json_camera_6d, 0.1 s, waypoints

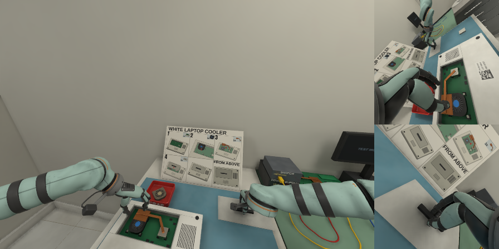R 230 344 535, 1 93 36, 21 -36 91, 10, tips 12 28 106, 18 51 106, 4 50 106. L -174 291 449, -2 94 34, -92 12 -37, 39, tips 13 -14 105, 18 -65 105, 4 -64 105. Base. Camera 541, -1 -94 -35
{"right": {"position": [0.230, 0.344, 0.535], "rotation": [-0.978, -0.065, 0.196, 0.206, -0.359, 0.910], "gripper": 0.010, "thumb": [0.012, 0.028, 0.106], "index": [0.018, 0.051, 0.106], "middle": [0.004, 0.050, 0.106]}, "left": {"position": [-0.174, 0.291, 0.449], "rotation": [0.386, 0.323, -0.864, -0.923, 0.116, -0.368], "gripper": 0.039, "thumb": [0.013, -0.014, 0.105], "index": [0.018, -0.065, 0.105], "middle": [0.004, -0.064, 0.105]}, "base": [0.000, 0.000, 0.000]}

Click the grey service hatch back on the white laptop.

{"right": {"position": [0.230, 0.339, 0.534], "rotation": [-0.978, -0.064, 0.200, 0.209, -0.368, 0.906], "gripper": 0.000, "thumb": [0.014, 0.047, 0.099], "index": [0.017, 0.037, 0.101], "middle": [0.004, 0.042, 0.103]}, "left": {"position": [-0.266, 0.265, 0.447], "rotation": [0.383, 0.323, -0.866, -0.923, 0.096, -0.372], "gripper": 0.039, "thumb": [0.012, -0.014, 0.105], "index": [0.018, -0.065, 0.106], "middle": [0.004, -0.064, 0.105]}, "base": [0.001, 0.000, -0.001]}
